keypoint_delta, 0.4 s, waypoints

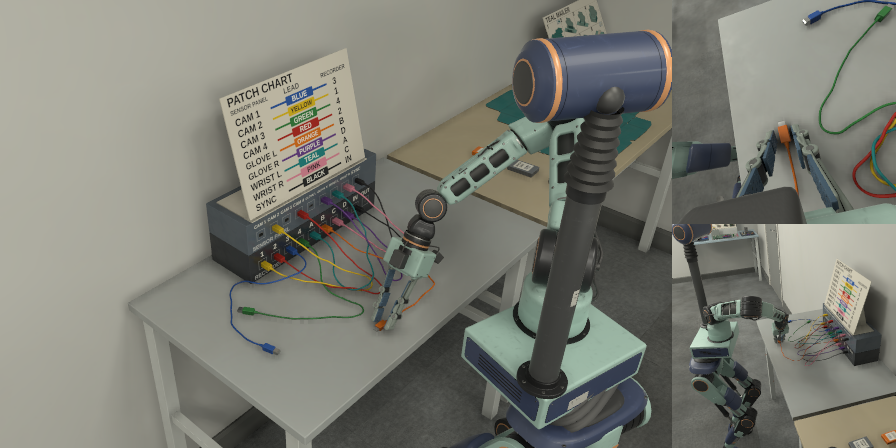R 118 1123 1259, -35 87 -36, -71 0 70, 28. Base. Camera 1149, 0 57 82, 100 0 0

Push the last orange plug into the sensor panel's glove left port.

R500501500495500505505499495 B500500500
